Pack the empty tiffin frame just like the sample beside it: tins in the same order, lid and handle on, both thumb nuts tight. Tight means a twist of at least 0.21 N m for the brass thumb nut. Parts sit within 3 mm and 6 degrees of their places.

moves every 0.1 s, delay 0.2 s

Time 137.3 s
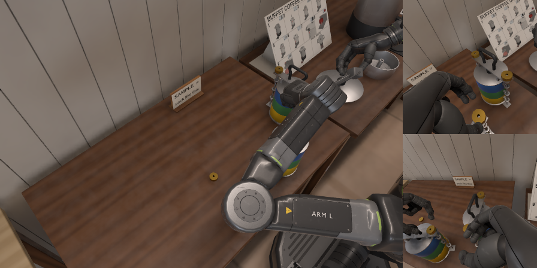C554 R611653421459565437427517566020t515529624i521565625m504564625r488565621l473568610e722647449 L574663396530594515544500410040t514481624i524426626m507426625r490460566l479461560e521636307

L500493499
L500486499
L500480499
L500479499e502485502
L500482499
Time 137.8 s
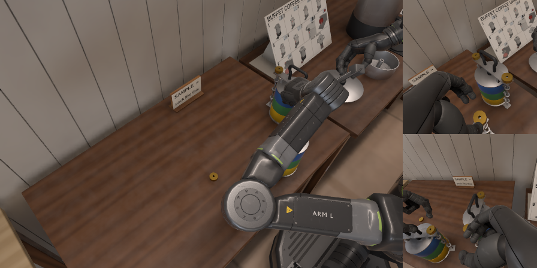C554 R611653421459565437427517566020t515529624i521565625m504564625r488565621l473568610e722647449 L574658396530594515544500410040t514481624i524426626m507426625r490460566l479461560e521634307

L500487499
L500493499
hold
hold
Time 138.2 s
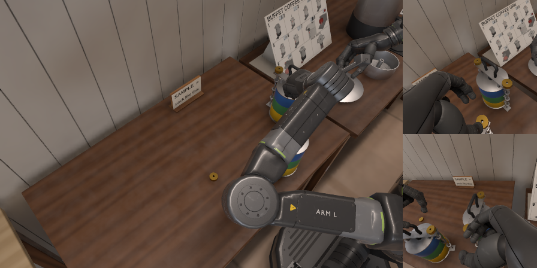C554 R611653421459565437427517566020t515529624i521565625m504564625r488565621l473568610e722647449 L574653396530594515544500410040t514481624i524426626m507426625r490460566l479461560e522630307

hold
B494496503
B485489508
B474481513
B464474518
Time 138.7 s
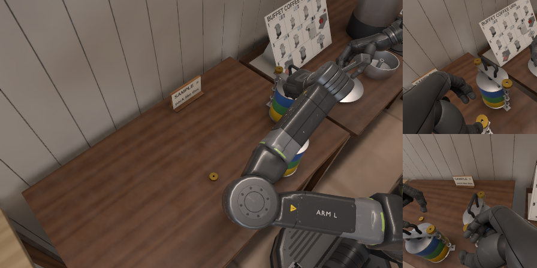C554 R612653420460566436426518565020t515529624i521565625m504564625r488565621l473568610e724647449 L575654395531594515545500411040t514481624i524426626m507426625r490460566l479461560e525630306

B457468522
B453465525
B450463526
B449462526
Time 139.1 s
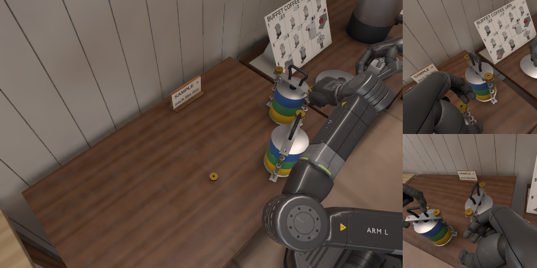C554 R630653413463566434422517560020t515529624i521565625m504564625r488565621l473568610e738647450 L595653386529594517551500414040t514481624i524426626m507426625r490460566l479461560e549630295

B451464525
B457468523
B463473519
B472479515
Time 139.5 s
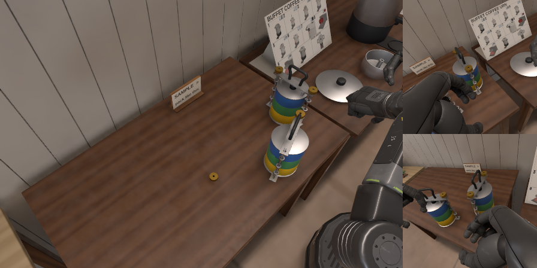C554 R650653408468565431418517554020t515529624i521565625m504564625r488565621l473568610e754647453 L617653379527594519557500418040t514481624i524426626m507426625r490460566l479461560e578630283

B482487509
hold
hold
hold
